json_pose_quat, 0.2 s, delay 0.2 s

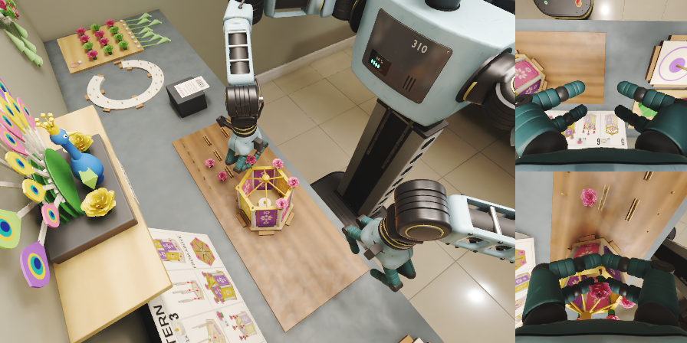R 489 -87 144, 1 3 -100, -94 -33 -2, 0, tips 19 -6 109, 19 7 108, -19 12 108, -19 -14 108. L 425 294 210, 1 0 -100, 0 100 0, 36, tips 19 26 110, 19 -26 111, -19 -26 110, -19 26 110. Base. Camera 709 322 789, -30 -47 -83, -85 53 0
{"right": {"position": [0.489, -0.087, 0.144], "rotation": [0.015, -0.816, 0.578, 0.007], "gripper": 0.000, "thumb": [0.019, -0.006, 0.109], "index": [0.019, 0.007, 0.108], "middle": [-0.019, 0.012, 0.108], "ring": [-0.019, -0.014, 0.108]}, "left": {"position": [0.425, 0.294, 0.210], "rotation": [0.003, -0.001, 1.000, -0.001], "gripper": 0.036, "thumb": [0.019, 0.026, 0.110], "index": [0.019, -0.026, 0.111], "middle": [-0.019, -0.026, 0.110], "ring": [-0.019, 0.026, 0.110]}, "base": [0.000, 0.000, 0.000]}

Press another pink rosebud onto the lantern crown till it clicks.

{"right": {"position": [0.488, -0.087, 0.130], "rotation": [0.035, -0.816, 0.577, 0.016], "index": [0.019, 0.006, 0.108], "middle": [-0.019, 0.011, 0.107], "ring": [-0.019, -0.013, 0.107]}, "left": {"rotation": [0.003, -0.001, 1.000, 0.000], "index": [0.019, -0.027, 0.111]}}
